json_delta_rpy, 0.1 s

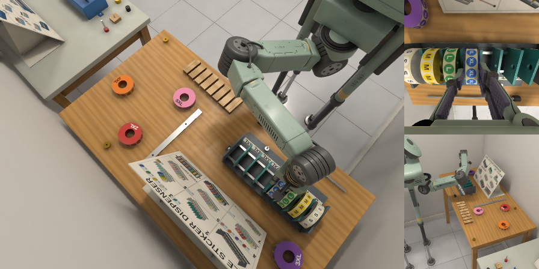R 657 170 118, 0 1 -100, 0 -100 -1, 31. Base. Camera 900 89 904, -22 -26 -94, -70 72 -3

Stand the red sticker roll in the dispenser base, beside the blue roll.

{"arm": {"position": {"x": 1.4, "y": -4.2, "z": 13.1}, "rotation": {"roll": 0.0, "pitch": 0.0, "yaw": 0.7}}}
